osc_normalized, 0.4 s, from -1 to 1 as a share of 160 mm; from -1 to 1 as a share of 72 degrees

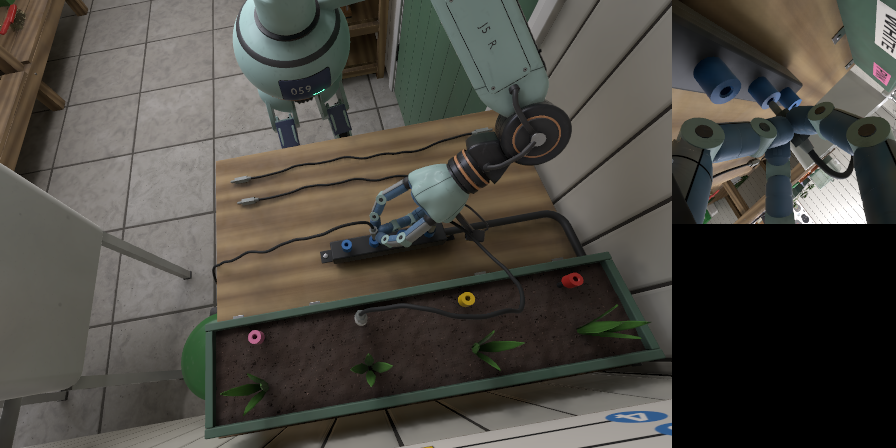R 566 23 855, 5 -76 -64, 13 -63 76, 0, tips 0 -1 139, 9 5 144, -12 1 145. Base. Camera 747 -68 1353, -40 4 -92, 28 96 -8

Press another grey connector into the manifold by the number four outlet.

[0.000, 0.000, 0.050, 0.000, 0.000, 0.000, 1.00, 0.000, -0.010, 0.007, 0.016, 0.011, 0.016, -0.019, 0.009, 0.019, 0.000, 0.000, 0.000]
